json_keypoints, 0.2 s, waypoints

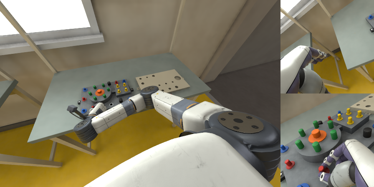R 521 67 36, 69 34 -64, 42 -91 -2, 1, tips 17 34 125, 20 56 126, 7 44 64, -10 43 57, -22 42 52. L 372 399 325, 0 0 -100, -100 0 0, 96, tips 15 12 123, 21 -106 124, 4 -106 125, -13 -107 122, -28 -104 102. Base. Head -28 50. Camera 116 -36 541, 57 -30 -77, -47 -88 0
{"right": {"points": [438.3, 26.2, 112.8, 516.4, 76.4, 36.0, 525.3, 57.4, 35.5], "thumb": [17.5, 34.1, 124.8], "index": [20.2, 55.9, 126.1], "middle": [6.8, 44.4, 63.8], "ring": [-10.2, 42.9, 56.5], "little": [-22.2, 41.9, 51.7]}, "left": {"points": [371.6, 399.0, 445.1, 313.7, 399.1, 325.0, 429.7, 398.9, 325.2], "thumb": [15.0, 12.0, 123.1], "index": [21.1, -105.6, 124.2], "middle": [4.0, -106.2, 125.3], "ring": [-12.6, -106.9, 121.5], "little": [-28.2, -104.4, 102.2]}, "base": [0.0, 0.0, 0.000], "head": [-0.493, 0.875]}

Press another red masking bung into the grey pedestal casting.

{"right": {"points": [439.3, 26.2, 103.2, 517.3, 75.3, 25.8, 525.8, 57.2, 25.4], "thumb": [17.1, 53.6, 117.7], "index": [19.8, 36.7, 117.2], "middle": [6.8, 44.4, 63.7], "ring": [-10.3, 42.9, 56.3], "little": [-21.9, 42.0, 51.7]}, "left": {"points": [372.9, 399.0, 444.6, 314.8, 399.1, 324.6, 430.8, 398.9, 324.6]}, "base": [0.1, 0.2, 0.000], "head": [-0.492, 0.875]}
